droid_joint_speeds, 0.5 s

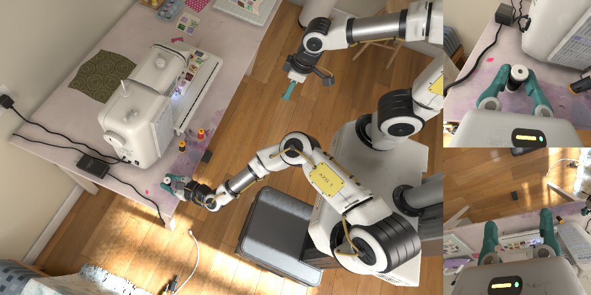R joints -8 -4 -10 129 -1 55 -1, 355 -190 316, 0 0 -100, 0 100 0, 72. L joints -43 97 -43 90 21 -53 -134, 604 163 36, 94 -3 -33, -3 -100 0, 20. Torso joints 691. Camera 413 401 950, 7 -44 -90, -91 -39 12

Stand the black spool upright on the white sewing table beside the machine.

[0.00, 0.00, 0.00, 0.00, 0.00, 0.00, 0.00, 0.00, 0.00, 0.00, 0.00, 0.00, 0.00, 0.00, 0.00, 0.31, 0.000]
